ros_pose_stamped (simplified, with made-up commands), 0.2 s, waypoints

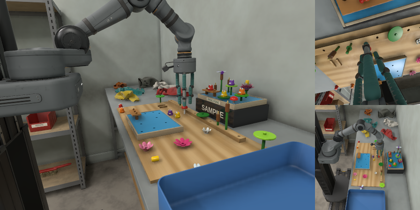R 590 124 70, 0 0 -100, 51 -86 0, 42. Base. Camera 220 -595 279, 30 92 -26, 95 -32 -5
pose: {position: {x: 0.5901, y: 0.1238, z: 0.0704}, orientation: {x: 0.965, y: 0.263, z: -0.001, w: 0.000}}
gripper: {position: 0.0418}
base: {forward: 0.0000, left: 0.0000, turn_left: 0.000}

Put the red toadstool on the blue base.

pose: {position: {x: 0.5901, y: 0.1243, z: 0.0563}, orientation: {x: 0.965, y: 0.263, z: -0.001, w: 0.000}}
base: {forward: 0.0000, left: 0.0001, turn_left: 0.000}
